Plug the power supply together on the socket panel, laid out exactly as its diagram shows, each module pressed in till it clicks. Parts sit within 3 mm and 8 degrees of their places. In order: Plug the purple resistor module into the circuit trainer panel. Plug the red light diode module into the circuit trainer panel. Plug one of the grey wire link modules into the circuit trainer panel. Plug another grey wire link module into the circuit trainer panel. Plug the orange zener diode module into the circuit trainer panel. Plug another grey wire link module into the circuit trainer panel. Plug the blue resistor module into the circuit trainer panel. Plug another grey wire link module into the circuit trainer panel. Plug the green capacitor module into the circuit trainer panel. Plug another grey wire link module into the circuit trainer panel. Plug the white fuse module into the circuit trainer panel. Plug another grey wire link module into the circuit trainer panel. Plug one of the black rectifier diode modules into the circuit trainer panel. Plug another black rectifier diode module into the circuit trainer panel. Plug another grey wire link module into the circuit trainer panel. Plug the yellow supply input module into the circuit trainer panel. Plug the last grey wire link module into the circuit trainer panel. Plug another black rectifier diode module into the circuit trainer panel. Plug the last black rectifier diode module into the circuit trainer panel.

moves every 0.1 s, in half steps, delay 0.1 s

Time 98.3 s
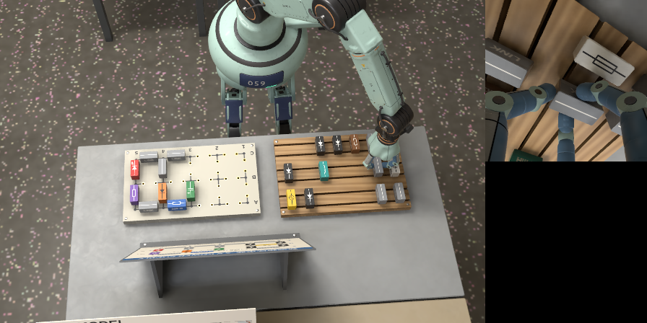C562 R604905465500600500506500400025t500479646i518510646m482510646e561779507

R439438499i491495496m510495496
R410452500t500507498
R392474501
R382490500
R380498501
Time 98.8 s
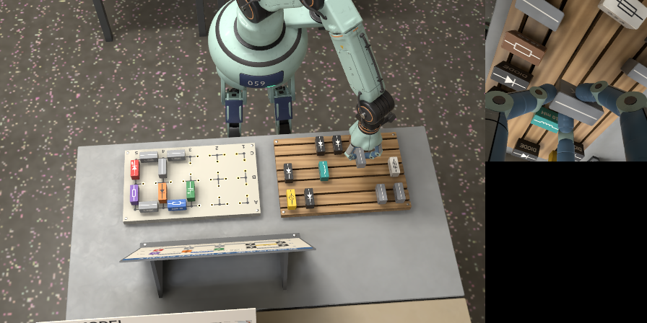C562 R582891465501600499506499400025t500480646i518510645m482510646e543765513

R380500501
R382500500
R380500501
R380500501
R380500499
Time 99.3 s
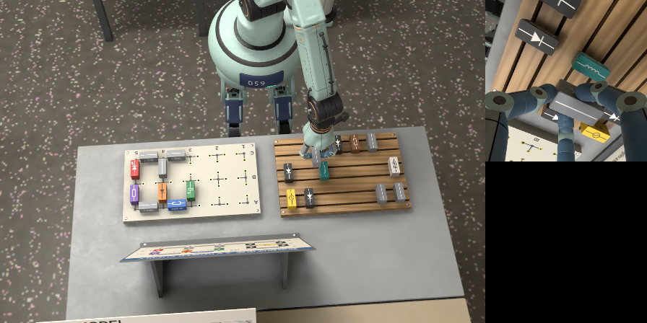C562 R549891466501600500507500400025t500480646i518510645m482510646e528759515

R382502500
R380500499
R379500498
R380500501
R378500500
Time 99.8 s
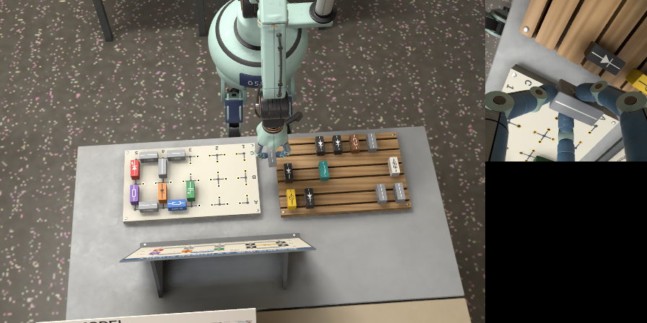C562 R516891466501600500507500400025t500480646i518510645m482510646e515757516

R382500500
R380502499
R381502497
R383502498500498500500
R385506498
